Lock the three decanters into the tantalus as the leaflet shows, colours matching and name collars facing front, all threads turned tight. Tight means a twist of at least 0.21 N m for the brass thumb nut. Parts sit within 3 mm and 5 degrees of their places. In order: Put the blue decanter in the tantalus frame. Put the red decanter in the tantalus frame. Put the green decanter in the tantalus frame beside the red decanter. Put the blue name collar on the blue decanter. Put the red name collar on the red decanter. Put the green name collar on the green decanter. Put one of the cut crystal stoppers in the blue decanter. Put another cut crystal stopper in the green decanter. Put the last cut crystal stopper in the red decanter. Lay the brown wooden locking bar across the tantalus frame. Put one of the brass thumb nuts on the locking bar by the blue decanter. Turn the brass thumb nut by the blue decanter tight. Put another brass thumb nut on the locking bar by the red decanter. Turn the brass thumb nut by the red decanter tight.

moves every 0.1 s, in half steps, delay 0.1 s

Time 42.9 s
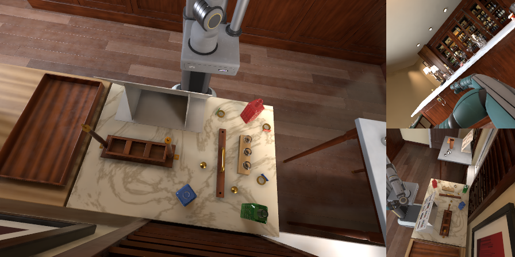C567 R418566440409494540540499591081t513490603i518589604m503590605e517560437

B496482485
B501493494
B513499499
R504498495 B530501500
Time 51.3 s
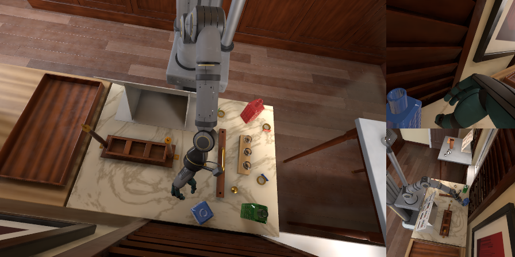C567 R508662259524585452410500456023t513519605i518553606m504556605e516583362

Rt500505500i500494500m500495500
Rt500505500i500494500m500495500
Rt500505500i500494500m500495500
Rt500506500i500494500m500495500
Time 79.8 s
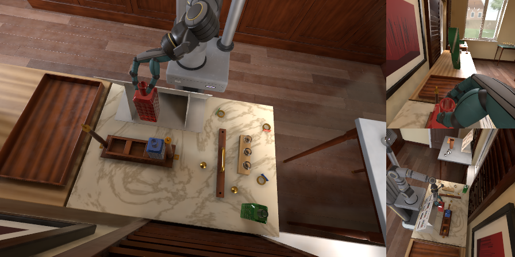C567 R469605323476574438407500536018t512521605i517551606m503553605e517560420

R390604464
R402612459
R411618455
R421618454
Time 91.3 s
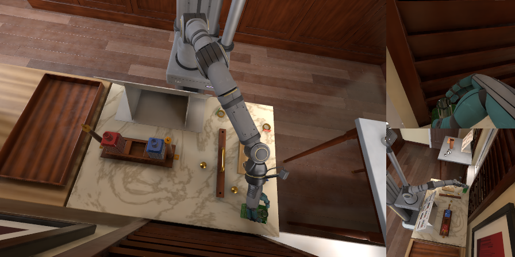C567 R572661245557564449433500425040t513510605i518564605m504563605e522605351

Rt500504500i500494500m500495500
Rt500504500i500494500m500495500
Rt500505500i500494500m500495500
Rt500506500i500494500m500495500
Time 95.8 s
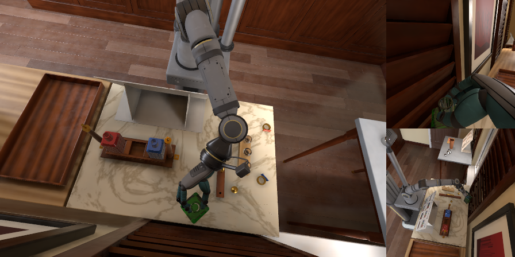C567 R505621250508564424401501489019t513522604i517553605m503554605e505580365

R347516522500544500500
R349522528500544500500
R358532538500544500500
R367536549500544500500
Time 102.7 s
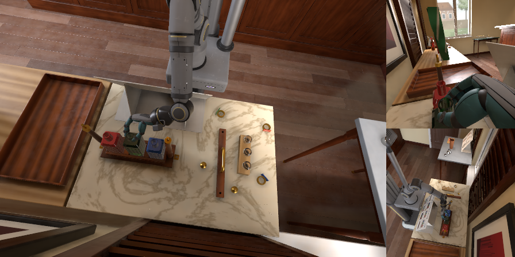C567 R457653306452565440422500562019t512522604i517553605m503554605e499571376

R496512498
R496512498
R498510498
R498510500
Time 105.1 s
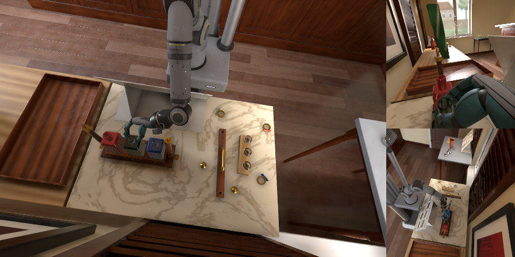C567 R456657305452564440422500562025t512519605i518556606m503557606e498574373

Rt500487500i500515500m500514500
Rt501484500i500517500m500517500
Rt501487500i500515500m500515500
hold
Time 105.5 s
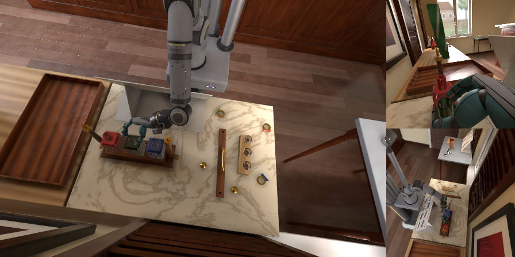C567 R456657305452564440422500562056t513504605i518573606m503573606e498574373

hold
hold
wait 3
R502490504
R507476510
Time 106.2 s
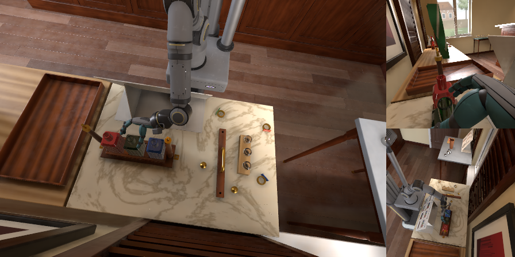C567 R456656306452565440422500562068t513499605i518579606m503580606e498573374

R511456513500498498500
R511438517500496498500
R515412515502490498500
R519386515504486498500
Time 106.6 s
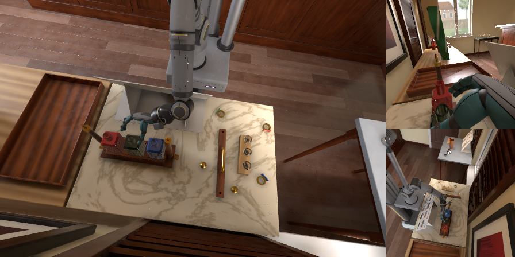C567 R459646308455565439420501560068t513499605i518579606m503580606e500569380

R546378505508480496500
R580386496508476496500
R613414484510472495500
R637442474510470495500
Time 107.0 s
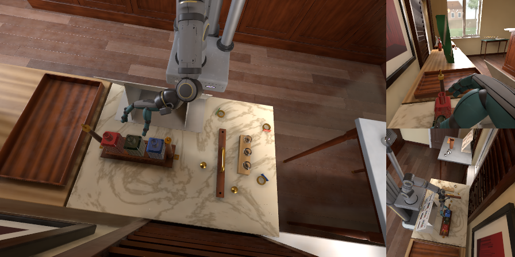C567 R468631308463568437414500551068t513499605i518579606m503580606e506562393

R650466468512468493500
R656480463512468493500
R658490463514466495500
R656494463514464495500
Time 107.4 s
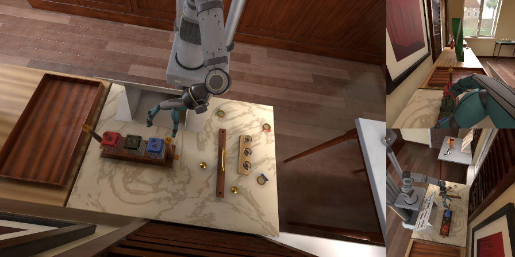C567 R493627303476573436407500536068t513499605i518579606m503580606e510562393

R656496463514462495500
R658498463514462495500
R658498461514460497500
R658498461514460497500
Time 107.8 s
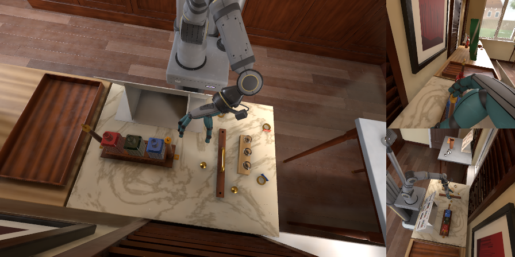C567 R521626296491579439401500514068t513499605i518579606m503580606e512565387

R656498461514460497500
R658498461516460499500
R656498461516460499500
R658498461514460501500
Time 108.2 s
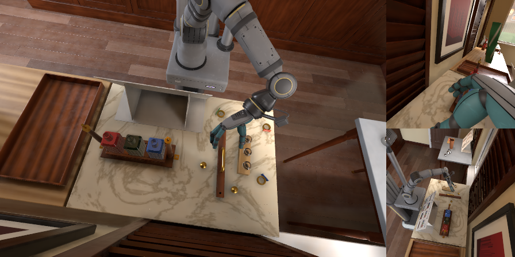C567 R543626291502583445400500495068t513499605i518579606m503580606e517570377

R656504461514460501500
R656512461514460501500
R650532462512460501500
R642554464512462503500
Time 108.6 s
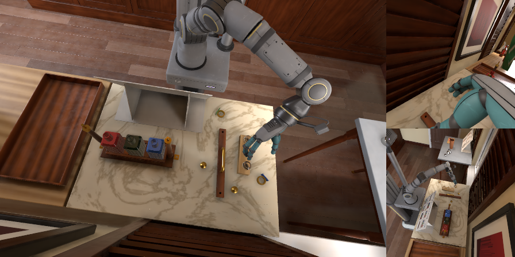C567 R568628285512588454403500474068t513499605i518579606m503580606e528581367

R622584467510462503500
R599612473510464505500
R569636478510466505500
R543652484510468505500
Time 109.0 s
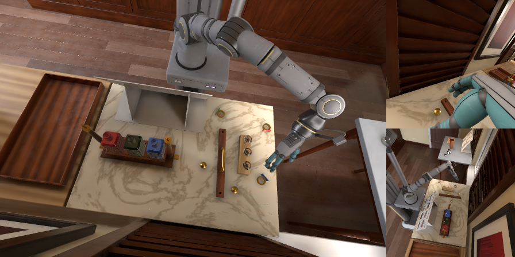C567 R586646280518591464411500454068t513499605i518579606m503580606e539595362

R523660487508470504500
R512664491508470504500
R506654494506474504500
R502640496506478504500
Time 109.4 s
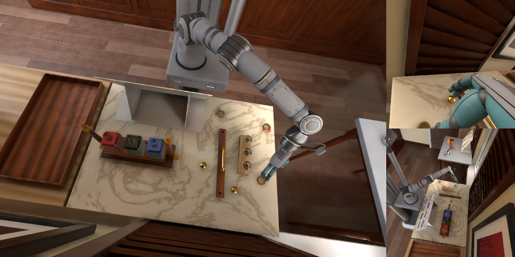C567 R589671279521593471419500441068t513499605i518579606m503580606e540604358

R502614494
R502586494502492500500
R504554494
R502528496500498500500
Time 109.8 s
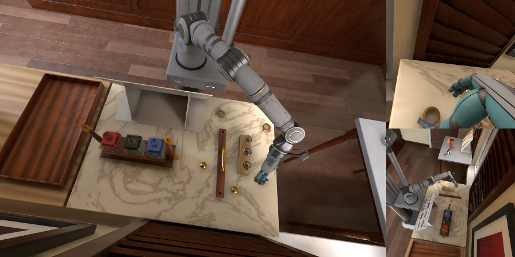C567 R590684278521594473422500438068t513499605i518579606m503580606e542613356

hold
hold
hold
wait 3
Rt500499500i499502500m500492498
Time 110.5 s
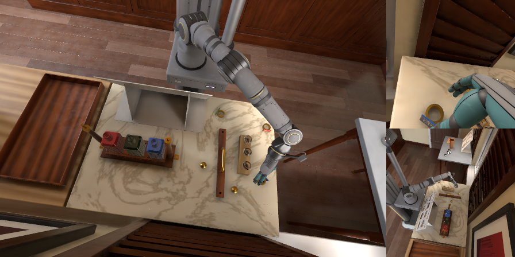C567 R590685278521594473422500437068t513499605i518580606m503579606e542614356

Rt499496499i497505499m500473489
Rt500493499i496508499m501463474
Rt500492498i496507498m502468465
Rt500494499m502483469
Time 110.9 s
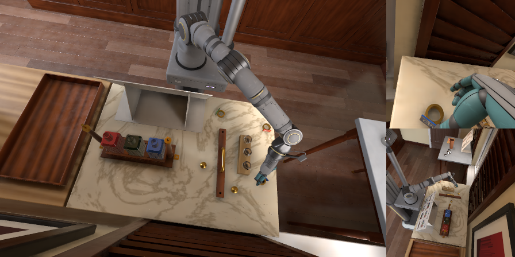C567 R590685278521594473422500437059t513492604i514588604m504540575e542614356

hold
Rm500498492
hold
R498500500t500501500i500497501m500500499
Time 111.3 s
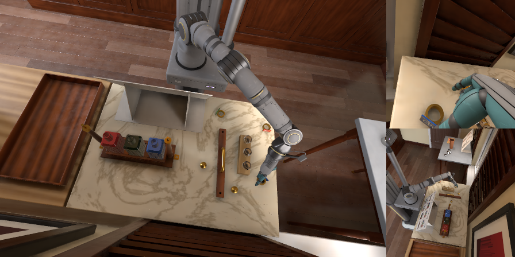C567 R590685278521594473422500437060t513489603i513589604m505536563e542614356

R502516498t500506501i500488501
R506540492502498500500t500512501i500483501
R507556490t500515501
R507558488t500512500i500495500
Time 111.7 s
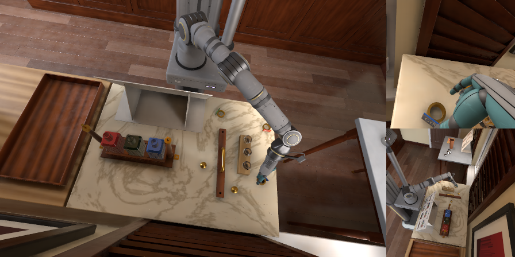C567 R591690277521594474422500437042t513500604i513573605m505537563e544619356

R506544492t500504500i500495500m500500499
Rt500502500i500499500
Rt500502500
Rt500502500i500502500
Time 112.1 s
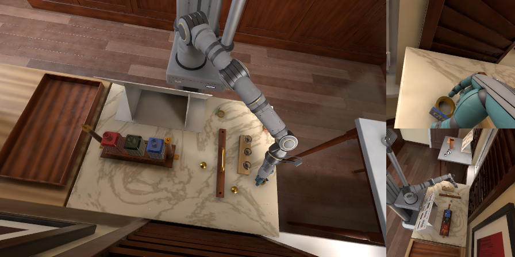C567 R592696276521594474423500437035t513506604i513570605m505537562e546626357

R498500500m500500501
hold
Rt500501500i500498500
Rt500505500i500494500
hold
Rt500505500i500495500
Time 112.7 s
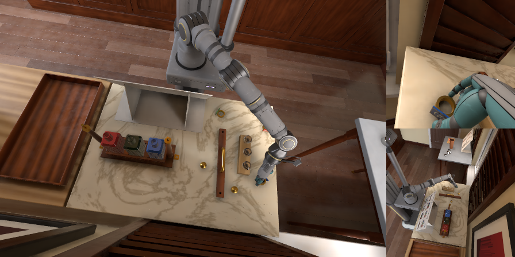C567 R592696276521594474423500437027t513511604i513566605m505537563e546626357

Rt500504500i500495500
Rt500504500i500495500
Rt500504500
Rt500501500i500499500
Rt500507499i500493499m500500498
Rt500513498i501488498m500500497
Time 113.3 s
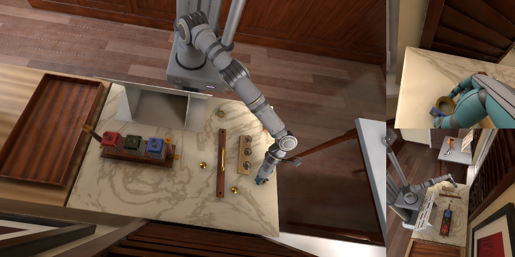C567 R592696276521594474423500437024t513513605i513563605m505537562e546626357

Rt501515497i502486497
R498494500t501516497i502485497m500500497
R498486500i502485497m500500497
R498476500
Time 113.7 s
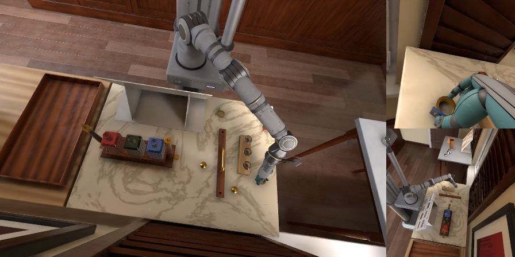C567 R592695276521594474423500437022t513515604i513562605m505537558e546625357

R498468500m500500497
R498470500
hold
Rm500500498
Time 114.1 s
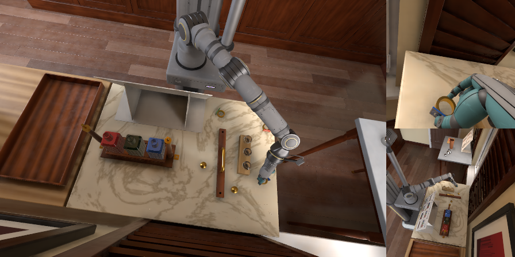C567 R592691276521594474423500437022t513515604i513562605m505537556e545622357

hold
hold
R498472500500498498500m500501498
R498444500500496498500
